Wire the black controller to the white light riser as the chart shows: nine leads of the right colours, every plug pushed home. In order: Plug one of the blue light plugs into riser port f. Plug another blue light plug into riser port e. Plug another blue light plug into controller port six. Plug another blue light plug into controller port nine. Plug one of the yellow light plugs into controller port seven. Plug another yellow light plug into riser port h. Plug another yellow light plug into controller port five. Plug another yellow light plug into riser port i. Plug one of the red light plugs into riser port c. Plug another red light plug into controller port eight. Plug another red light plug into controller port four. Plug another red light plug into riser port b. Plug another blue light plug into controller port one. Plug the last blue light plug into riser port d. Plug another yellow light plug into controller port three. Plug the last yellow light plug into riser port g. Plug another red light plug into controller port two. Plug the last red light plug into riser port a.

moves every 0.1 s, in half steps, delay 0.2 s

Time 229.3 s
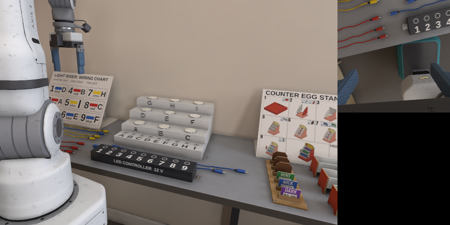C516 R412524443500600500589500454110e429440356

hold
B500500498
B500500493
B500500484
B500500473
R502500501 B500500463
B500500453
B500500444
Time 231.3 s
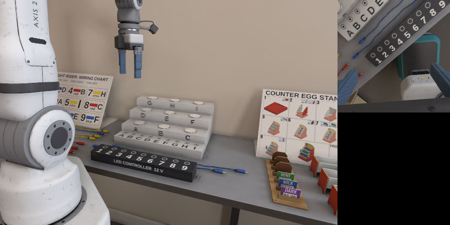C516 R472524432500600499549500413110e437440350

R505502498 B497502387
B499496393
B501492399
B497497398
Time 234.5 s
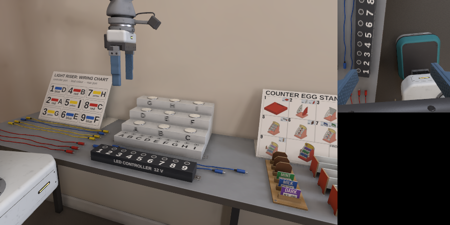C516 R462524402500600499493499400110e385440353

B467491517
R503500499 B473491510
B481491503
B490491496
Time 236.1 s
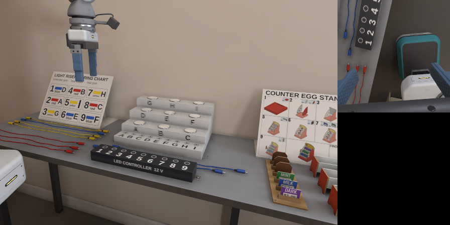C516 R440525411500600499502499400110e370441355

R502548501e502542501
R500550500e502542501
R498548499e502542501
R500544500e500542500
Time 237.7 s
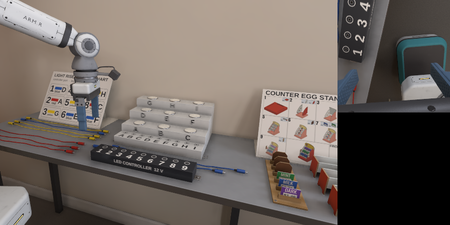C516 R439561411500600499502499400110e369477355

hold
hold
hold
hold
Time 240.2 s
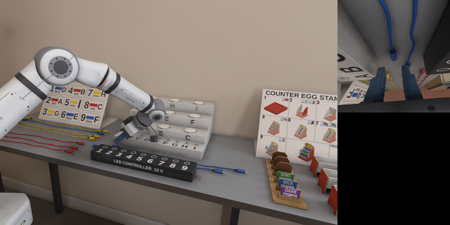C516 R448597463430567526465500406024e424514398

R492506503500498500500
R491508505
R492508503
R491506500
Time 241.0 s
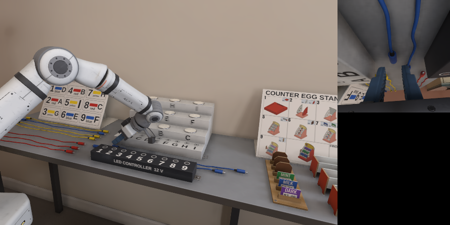C516 R445600464430567525466500406024e423514399

R496508500
R500510500
R500512500
R500512500
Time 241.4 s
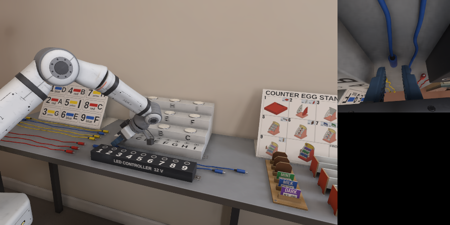C516 R444602464430567524467500406024e423515400

R500510500
R500510500
R500508500
R500508500
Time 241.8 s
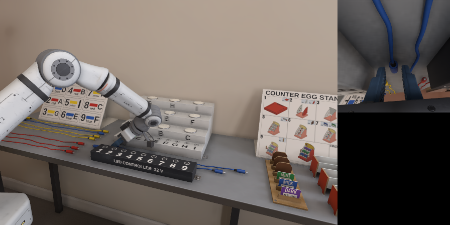C516 R445604464430567524467500406024e424516400

R500508500
R500500500
hold
hold
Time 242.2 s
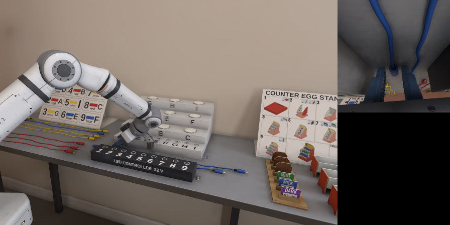C516 R444605464430567524467500406023e424516401

hold
hold
hold
R498500499500500500477
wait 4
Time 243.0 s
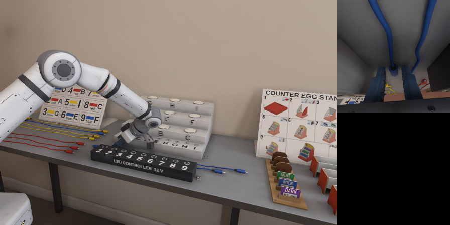C516 R444605464430567524467500406023e424516401

R499500502
hold
hold
hold
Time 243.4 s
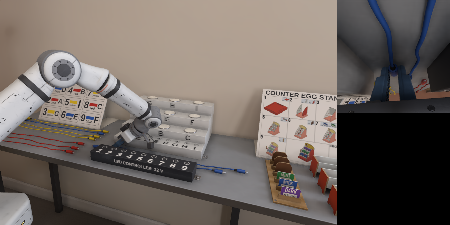C516 R444605464430567524467500406011e424516401

hold
R502490501501498498500
R503482499502496496500
R509472495507492490500
R517468492511486481500
R526468492515478472500
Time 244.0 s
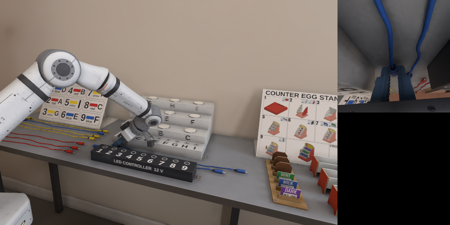C516 R445602464431568524469502405011e423514400

R533474491516472465500
R540480489517470462500
R544482489520470461500
R548482491520470461500
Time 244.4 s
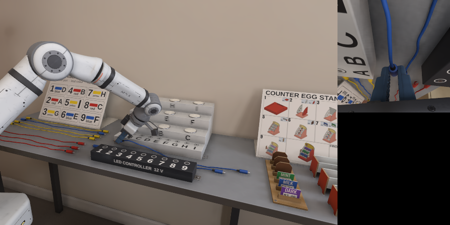C516 R452596462445581521491519402011e419508396

R550484492517470462500
R551484494517470462500
R553484495520470461500
R554484496520472461500
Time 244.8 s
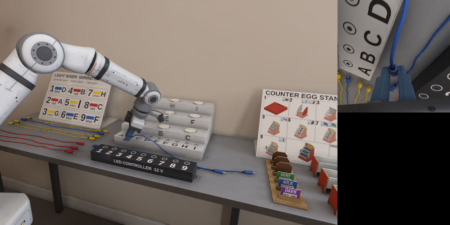C516 R461593460463590522517530406011e416504393

R555486499520472461500
R556486503518470460500
R557486506517470462500
R557488506519470462500
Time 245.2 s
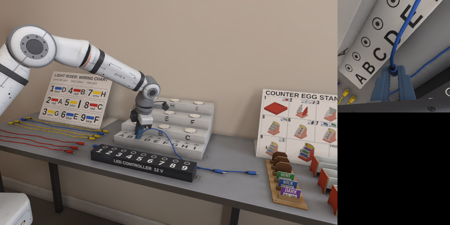C516 R473590460484594530546534418011e413501389

R558490508520472461500
R556490512520472461500
R554490516520470461500
R553492515519470462500
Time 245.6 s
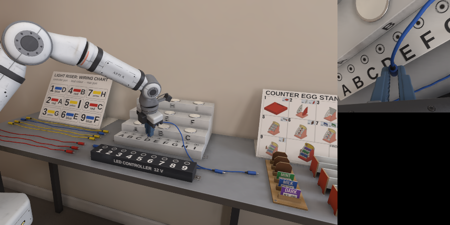C516 R485587461503591541572527436011e413500387

R550494516519472462500
R545500518518474464500
R541504516515476467500
R529506513511482476500
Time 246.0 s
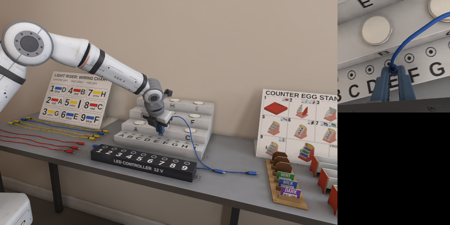C516 R497586465517581556589512456012e416501386

R518506508507490485500
R507504503503496493500
R502500501
hold
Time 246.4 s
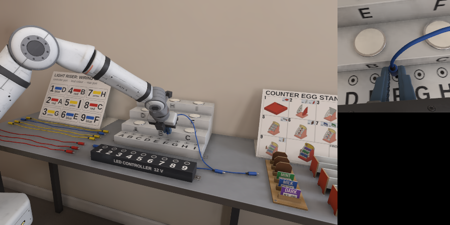C516 R502587467522575563594500467012e419503386

hold
hold
R499508497
R501516494
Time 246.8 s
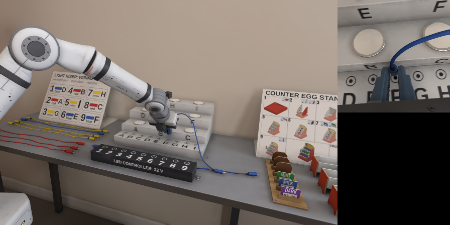C516 R502587467522574563594500467012e419503386

R500520496
R499516497
R498516499
R500518500
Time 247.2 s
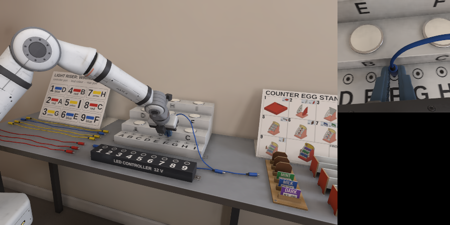C516 R502591466522574563594500467012e419503386

R500522500
R502530501
R502528501
hold
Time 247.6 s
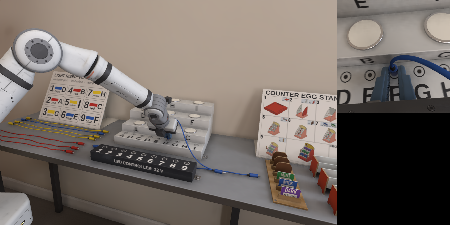C516 R502593466523573564594500467012e420504386

R500508500
R500500500
R500498500
hold
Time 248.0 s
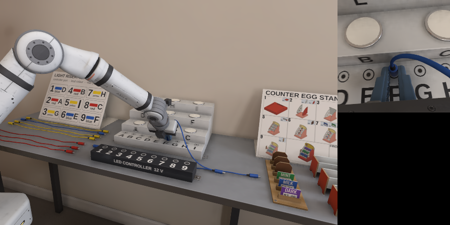C516 R502594466522574564594500467012e420504387

hold
hold
hold
R500496500
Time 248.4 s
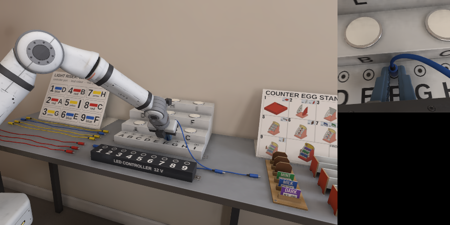C516 R502594466522574563594500467012e420504387

hold
hold
R500496500502498501513
hold
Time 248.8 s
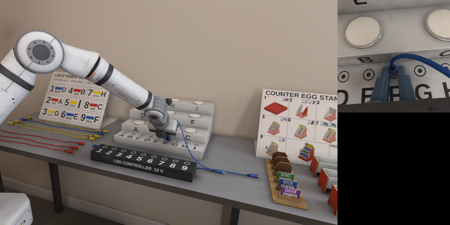C516 R502594466522575563594500467012e420504387

hold
hold
R498496495
R496490489
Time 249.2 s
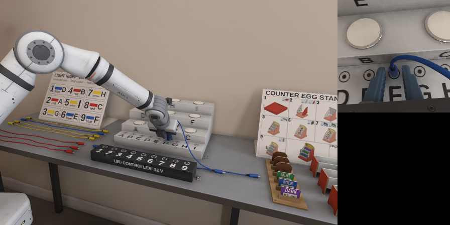C516 R502594466521574564595501468025e421505387

R493472482
R491452476
R491428476499502502500
R493412486496504505500
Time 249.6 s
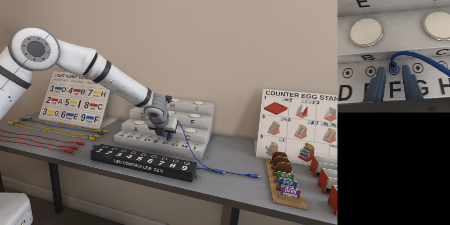C516 R501588463521574564595501468025e418501383

R490414493492510512500
R482430496487518525500
R469452497481524533500
R458472496478530539500
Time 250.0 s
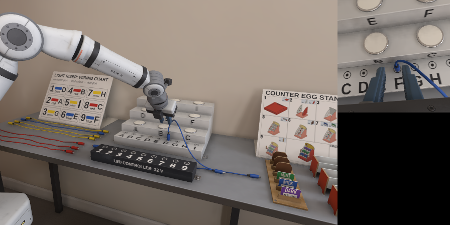C516 R498570461518579558592508461025e412496381

R445486495478532540500
R437496498477530542500
R430504499477530542500
R426510500477532542500
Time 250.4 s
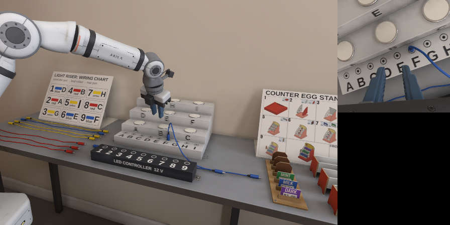C516 R487566460504591541575524439025e410496383

R422514498478532540500
R421518500478530540500
R419522501477530542500
R416526502477530542500
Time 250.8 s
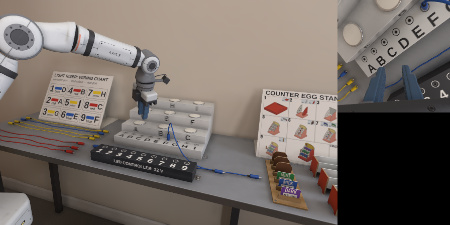C516 R471569460484595527550531419025e409497387

R416530502477530542500
R416532502479530543500
R418536503479532543500
R420538502477532542500
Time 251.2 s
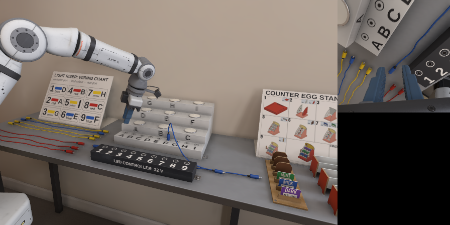C516 R453575460460590517520527406025e409499391

R424542503478530540500
R429546503479530541500
R437552503481528538500
R450556504483522532500
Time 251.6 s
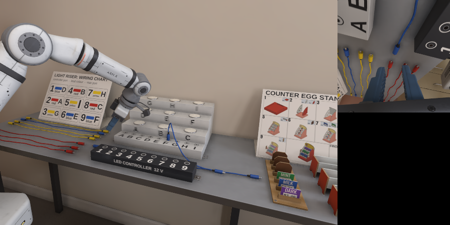C516 R436584461438577515491513401025e410501394

R465550504488516523500
R479536502
R489522500498504504500
hold
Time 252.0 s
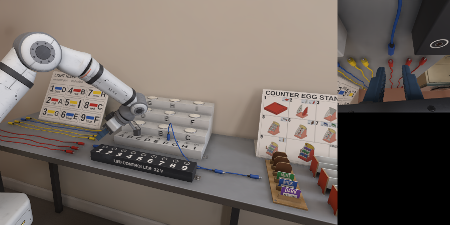C516 R428595462428567517478501402025e413505398

hold
hold
R494510504500498500500
R487522510500496500500
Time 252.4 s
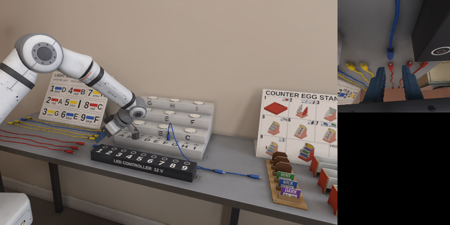C516 R428596462428567517477500403025e413506398

R482532512500496500500
R483534508500496500500
R491530505
R497524503
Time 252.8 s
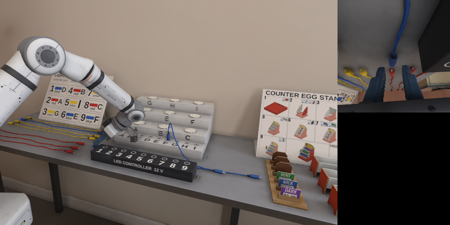C516 R425602463427567515480500402025e414508401

R500512500
hold
R500502500498500499476
hold
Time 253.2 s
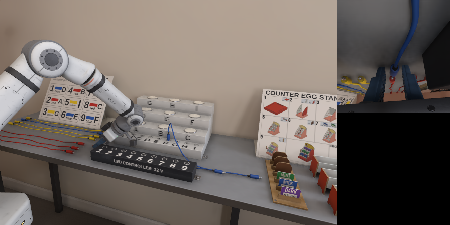C516 R424605464427567515480500402024e415510402

hold
hold
hold
hold
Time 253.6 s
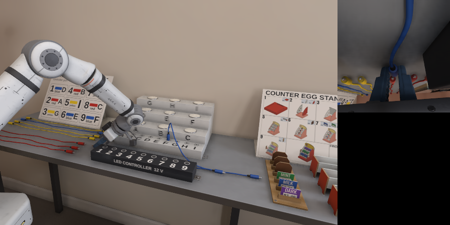C516 R424605464427567515480500402012e415510403

hold
hold
hold
R500490500
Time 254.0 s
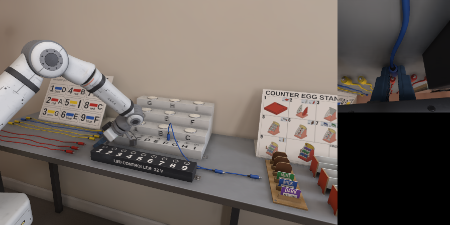C516 R424605464427567515480500402011e415510403

R503472499501498498500
R508442497506494492500
R516420494509488484500
R529410489516480474500
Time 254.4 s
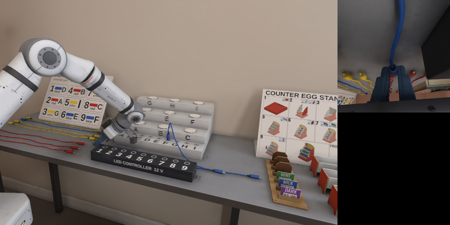C516 R425599464429568514482502402011e413507400

R542412488520474465500
R552422486522472461500
R560432488522470460500
R567444488522468460500
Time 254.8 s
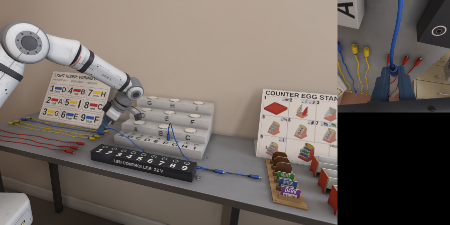C516 R434580461444582513501517402011e405498392

R569452492522470460500
R572460495522470460500
R573464498523470458500
R575470503523470458500
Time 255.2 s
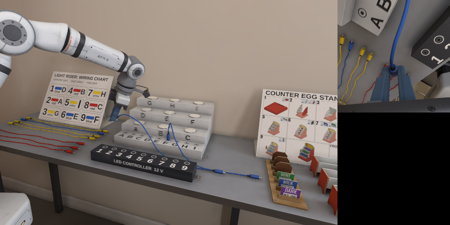C516 R449570459467593518531529409011e402494387

R576476507522470460500
R578482513522470460500
R576486516525470459500
R574490520525470459500
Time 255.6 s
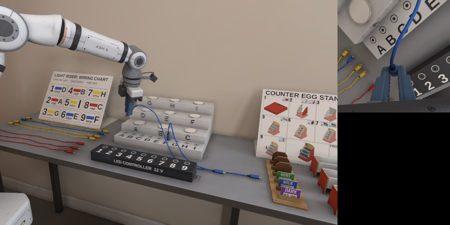C516 R465564460490595529559529425011e401492384

R573498524525470459500
R569506527523470458500
R562514528524470460500
R549528527523472462500
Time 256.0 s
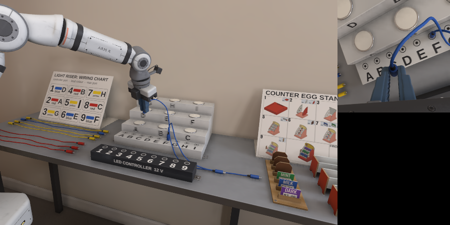C516 R481564465510589545582519446011e403493382

R540544522523474464500
R527562514518480471500
R514578508511488481500
R507580503506494492500
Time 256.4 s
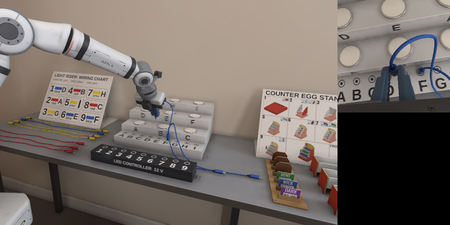C516 R490572470521576561594503465011e407495383

R507568499
R509544495
R508522497
R505508498
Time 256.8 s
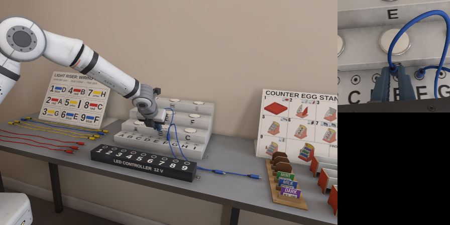C516 R492587470522574564595500468011e412498385

hold
hold
hold
R500506500
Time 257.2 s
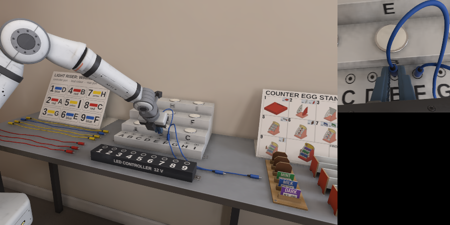C516 R492588470522574564595500467011e413499386

R499514502
R499516502
R500514500
R500516500
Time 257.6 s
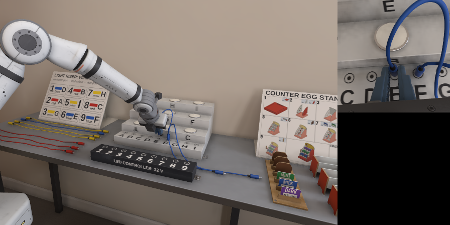C516 R492590470522574564595500468011e414500386

R500518500
R500522500
R500528500
R500526500
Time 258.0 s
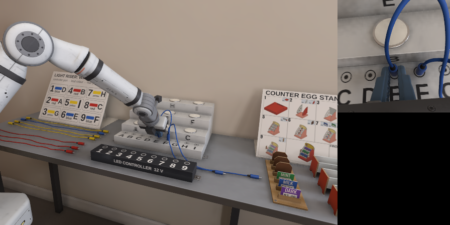C516 R492593470522574564595500468011e415501387

hold
R500506500
R500498500
R498496499
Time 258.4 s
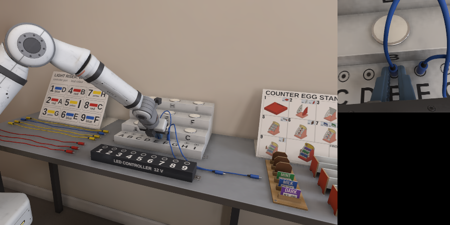C516 R492594470522574564595500468011e415501387

hold
hold
R498496499500500500513
hold
